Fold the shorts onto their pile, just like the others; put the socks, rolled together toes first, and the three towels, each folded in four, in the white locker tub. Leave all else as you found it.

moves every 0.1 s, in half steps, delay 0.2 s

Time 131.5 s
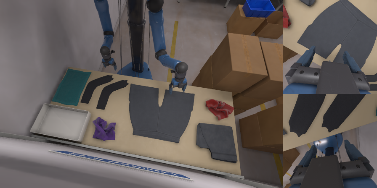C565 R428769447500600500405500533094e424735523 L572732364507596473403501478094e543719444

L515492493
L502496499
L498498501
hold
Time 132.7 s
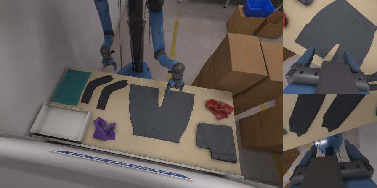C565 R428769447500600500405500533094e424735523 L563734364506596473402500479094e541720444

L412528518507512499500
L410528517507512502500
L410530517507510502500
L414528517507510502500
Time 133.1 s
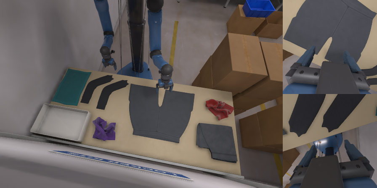C565 R428769447500600500405500533094e424735523 L543740368504598478401501488094e533724448

L420528517507512502500
L424526516506510501500
L427524514504510502500
L434520513504508502500
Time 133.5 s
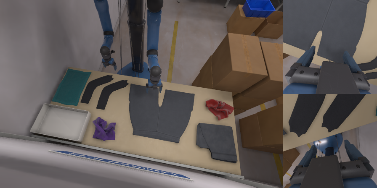C565 R428769447500600500405500533094e424735523 L524747372501599483400501496094e526726452

L446518512504506502500
L469510506503504500500
L491502502
hold
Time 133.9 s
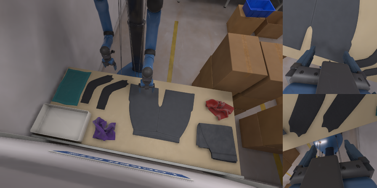C565 R428769447500600500405500533094e424735523 L511751375500599486400500501094e521727455

hold
hold
hold
B500503500
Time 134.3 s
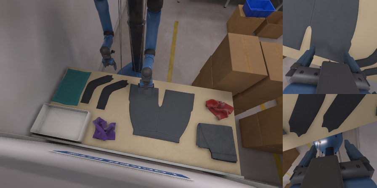C565 R428769447500600500405500533094e424735523 L511751375500599486400500502094e520727455

B500509499
B500515498
B500521497
B501527496
B501533496
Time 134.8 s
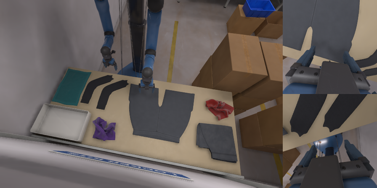C565 R431769446501600500406501533094e427735522 L513751374500599486400501502094e524727453

B501537495
B501541494
B501545494
B501549494
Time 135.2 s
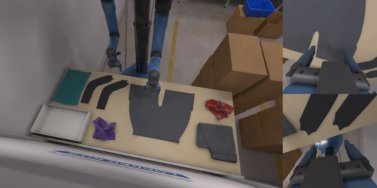C565 R443769442500600500406500534094e440735517 L525751368500599486400500503094e536727448

B501553493
B501556493
B501558493
B501559492
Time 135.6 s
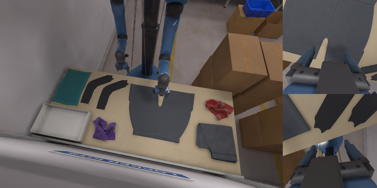C565 R462769435500600500407500536094e460735511 L542751360500599486400500505094e554727439

L500500500 B502559492
B502559492
B501559492
B501559492
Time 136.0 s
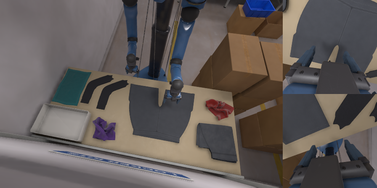C565 R485769426500600500408500538094e485735502 L563751349499599486400500508094e577727428

B501557493
B501554493
B501551493
B501548493
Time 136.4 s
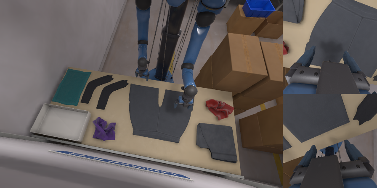C565 R507769417500600500409500540094e509735493 L583752338499599486401500510094e599727417

B501544494
B501540495
B501535496
B501530496
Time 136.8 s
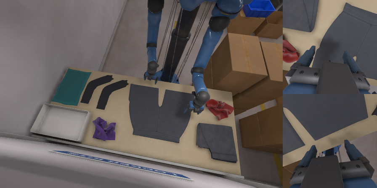C565 R525769409500600500409500542094e528735484 L599752328499599486401500512094e617727407

B500524497
L497498502500500500500 B500518497
B500512498
B500507499
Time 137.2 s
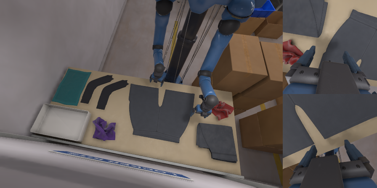C565 R537769403500600500410500543094e541735479 L610752322498599486401500513094e629727400

hold
hold
B500501500
B500503500
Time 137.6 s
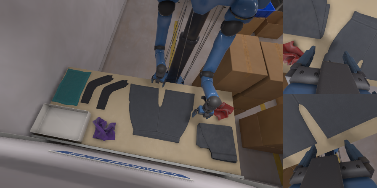C565 R539769402500600500410500544094e544735478 L613752320498599486401500514094e632727399

L502500499 B501505499
B501506499
B500506499
B500507500
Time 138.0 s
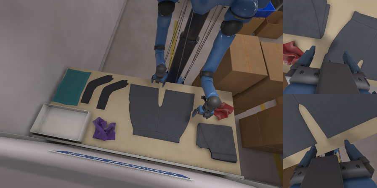C565 R540769402500600500410500544094e545735477 L613751320498599486401500514094e632727398

B500508499
B500508499
B500508499
B500509499
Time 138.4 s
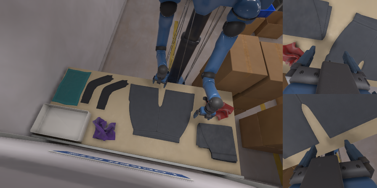C565 R543769400500600500410500544094e548735476 L616751318498599486401500514094e635727396

B500510498
B500510498
B500510499
B500510499
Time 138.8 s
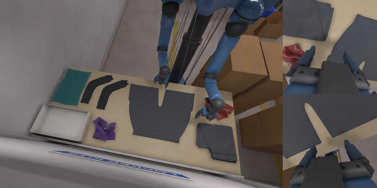C565 R546769399500600500410500544094e551735474 L618751316498599486401500514094e638727395

B500510499
B500510499
B500510499
B501510498
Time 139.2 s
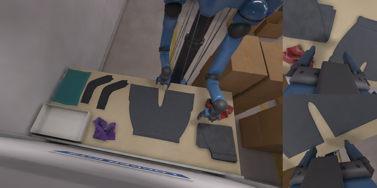C565 R550769397500600500411500545094e555735473 L622751314498599486401500515094e642727392

B501510498
B500510499
B500509499
B500508499
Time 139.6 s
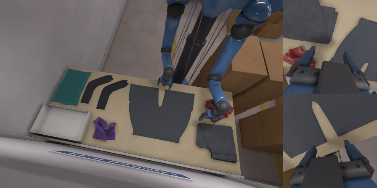C565 R553769395500600500411500545094e559735471 L625751312498599486401500515094e646727390

B500507499
B500506499
B500505499
B500505499
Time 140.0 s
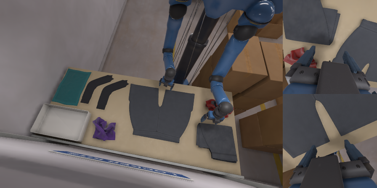C565 R557769393500600500411500545094e562735469 L628752310498599486401500516094e649727388

B500504500
B500503500
hold
B500501500
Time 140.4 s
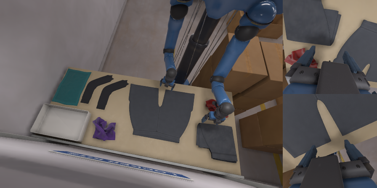C565 R558769392500600500411500546094e565735468 L630752309498599486401500516094e651727387

hold
hold
B500501500
hold
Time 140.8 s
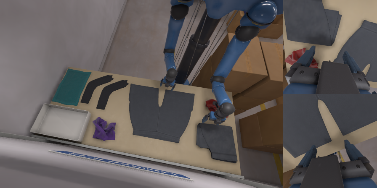C565 R559769392500600500411500546094e565735468 L630751309498599486401500516094e651727387

B500502499
hold
B500502500
B500503500
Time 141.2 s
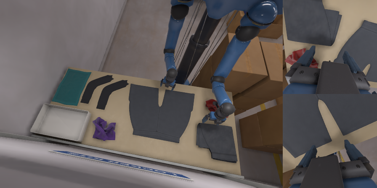C565 R559769392500600500411500546094e565735468 L630752309498599486401500516094e651727387

B500503500
B500503499
B500504499
B500504499
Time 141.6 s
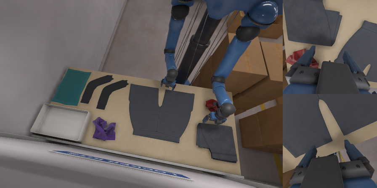C565 R560769392500600500411500546094e566735467 L631751309498599486401500516094e652727386

B500504500
B500504500
B500504500
B500504499
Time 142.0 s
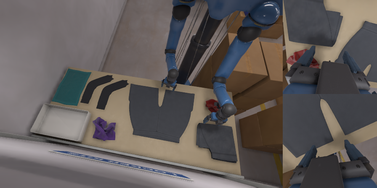C565 R561769391500600500411500546094e568735467 L632752308498599486401500516094e653727385

B500505499
B501505499
B501505500
B500505500
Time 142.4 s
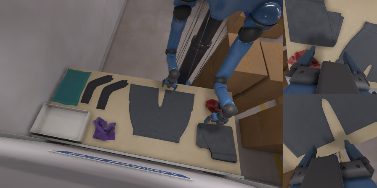C565 R563769390500600500411500546094e570735466 L634751307498599486401500516094e655727384

B500496500
B500489501
B500489502
hold
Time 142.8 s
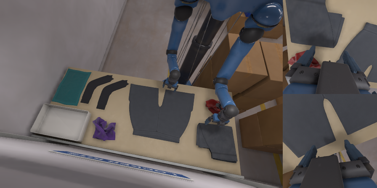C565 R564769389500600500411500546094e570735465 L635752306498599487401500516094e655727384

hold
hold
hold
hold
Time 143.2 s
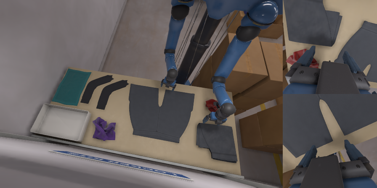C565 R560769391501600500411501546094e567735467 L631751308498599486401501516094e653727385

hold
hold
hold
hold
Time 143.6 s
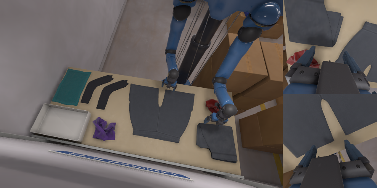C565 R561769391500600500411500546094e568735466 L633752307498599486401500516094e653727385

hold
hold
hold
hold
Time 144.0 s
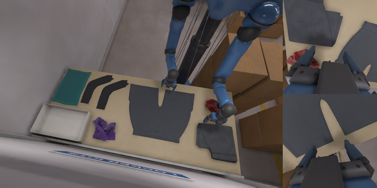C565 R561769391500600500411500546094e567735466 L632752308498599486401500516094e653727385

hold
hold
B500498500
B500496501
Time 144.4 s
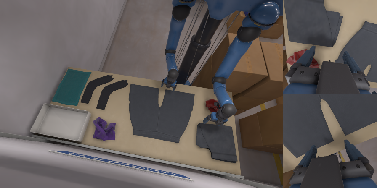C565 R561769391500600500411500546094e567735466 L632751308498599486401500516094e653727385

B500495501
B500496500
L505498503 B500501500
L530502509499498498500
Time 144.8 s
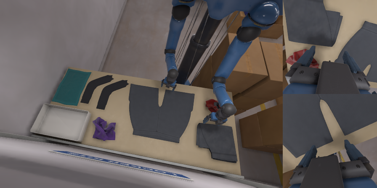C565 R560769391500600500411500546094e566735467 L632752308498599486401500516094e652727386

L558504516499496498500
L573506522499496498500
L572502527499496498500
L570502531499496496500
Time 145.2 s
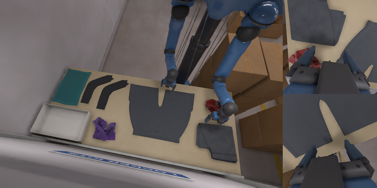C565 R560769391500600500411500546094e566735467 L638752310499599486401501514094e655728389

L574504533499496496500
L581506536499494496500
L585506537499494496500
L586506542499494496500
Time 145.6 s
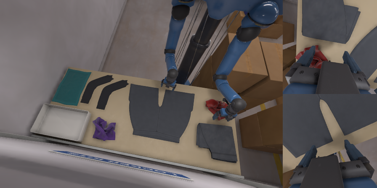C565 R560769391500600500411500546094e567735467 L654753317501599485401503512094e660731396

L585506547498494497500
L583506552496494495500
L582504553498494494500
L582506556501494494500
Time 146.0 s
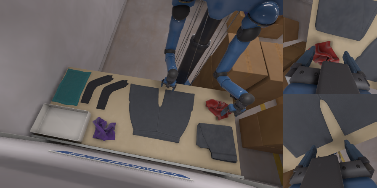C565 R560769391500600500411500546094e566735467 L674754326504599483400505507094e664734406

L580508560499494496500
L578508564499494496500
L575506566501492494500
L571506569503492495500
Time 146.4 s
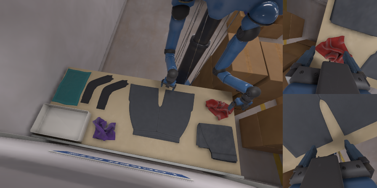C565 R560769391500600500411500546094e566735467 L692756338508598482400509502094e665735416

L570508570505490493500
L565508571506490495500
L564508572505492496500
L561508572505492496500
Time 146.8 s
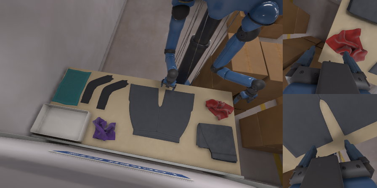C565 R560769391500600500411500546094e566735467 L708757353512598484401512496094e662735423

L558508571506490495500
L555506571506492495500
L551506569505492496500
L546508565505492496500
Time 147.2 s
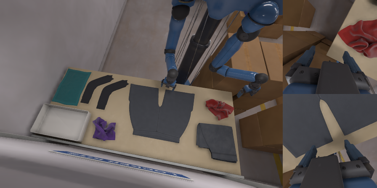C565 R560769391500600500411500546094e566735467 L722759369516598488402514490094e659735426

L541508562505494496500
L537506560505494496500
L531504552505494496500
L518502529
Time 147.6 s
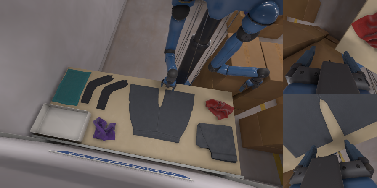C565 R560769391500600500411500546094e566735467 L732761384518598492402517486094e658735425

hold
hold
hold
hold
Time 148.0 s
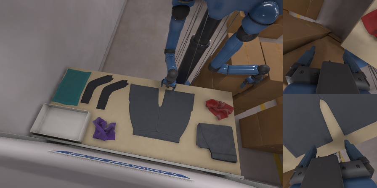C565 R560769391500600500411500546094e566735467 L736761391520598494403519484094e657735425

R507504499498498501500 L487496477498502501500
R514510502496496501495 L473492453496504501500
R517514502496496501500 L464490442496506501500
R518514501496496501492 L460490440497506502500
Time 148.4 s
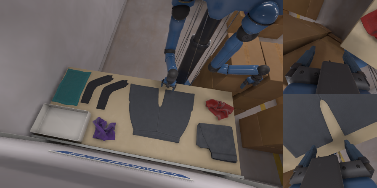C565 R561769391500600499411500545094e567735467 L735761389520598494403518484094e658735425

R520512500494496502500 L458490439495506504500
R520512500494496502497 L456490438494508502500
R520514500494496502500 L454492435494508502500
R523516500494494502497 L449492435494508502500
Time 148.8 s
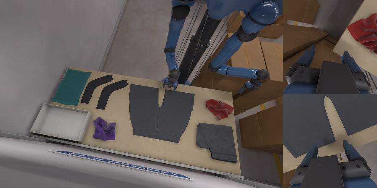C565 R565773391499600496409501542086e567735471 L726759376518598490402517488094e658735426

R524514499494494502500 L447492435492508503500
R524514499493494501496 L443494433494508505500
R526514500493494501500 L441496432494508505500
R526514500494494502496 L440496433492508503500
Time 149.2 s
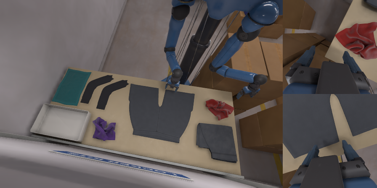C565 R570776391497600491408501539080e567735474 L715757361516598485401515493094e660735425

R526514497492494503500 L435498434495508504500
R526514497491494502497 L431498435495508504493
R529514498493494501500 L428500437495508504500
R529514498494494502496 L425502440497508505487
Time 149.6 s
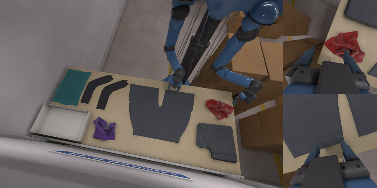C565 R576779391496599485406501534072e566735477 L701756346513597481401513499094e663735422

R529514498492494503500 L420504440499506506500
R530512497491494502496 L416506444499506506490
R530512497491492502500 L413508447499508506500
R530512497491492502496 L408510447499508506494
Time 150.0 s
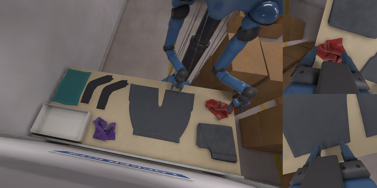C565 R582782390494598480405501530065e565735479 L684757333509597478401510504081e664735415

R532510495493494501500 L405512450498506507500
R530510497494494502496 L402514452497506505495
R531508494492494503500 L402514452498506504500
R531508494491494502497 L400514454499508506494
